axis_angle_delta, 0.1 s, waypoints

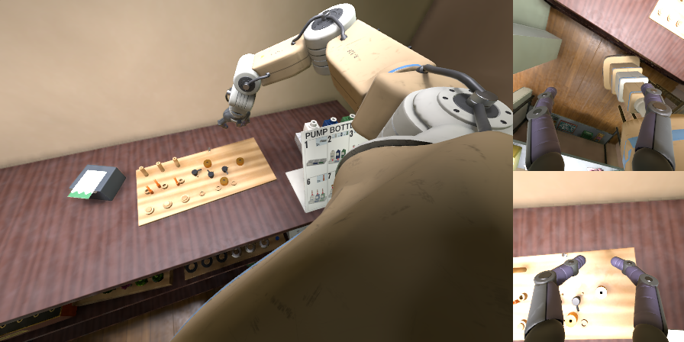R 541 -449 949, 49 -21 -85, -53 -84 -10, 38, tips 0 -28 146, 0 27 147. L 355 311 1280, 0 0 -100, 0 -100 0, 126, tips 0 75 146, 0 -74 147. Base. Head -48 53. Camera 66 -56 1469, 40 -44 -80, -74 -67 0

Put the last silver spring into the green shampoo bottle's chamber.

right position: 4.0 4.4 -2.4; rotation: -0.35 -0.33 0.88 13.8; thumb: 0.0 0.0 0.0; index: 0.0 0.0 0.0
left position: 0.0 0.0 0.0; rotation: -0.93 -0.34 0.12 0.1
base: 0.0 -0.1 0.0
head: 0.0 -0.3
